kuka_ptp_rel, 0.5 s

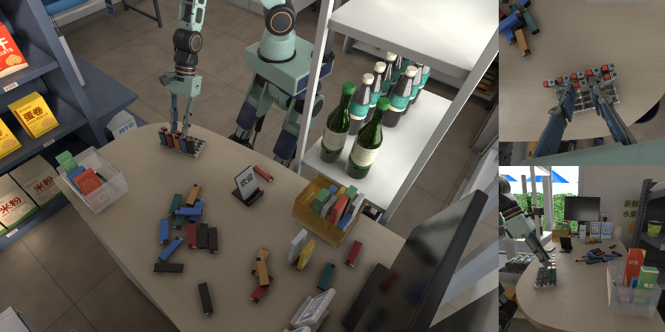R joints 39 27 38 130 -22 5 -11, 505 19 85, 41 20 -89, 42 -91 0, 29. Torso joints 383. Base. Camera 874 769 866, -43 -47 -77, -74 67 0

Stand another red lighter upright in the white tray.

PTP_REL {A1 11.45, A2 -3.02, A3 12.92, A4 0.01, A5 1.29, A6 7.82, A7 -4.52}
GRIP(33.5)
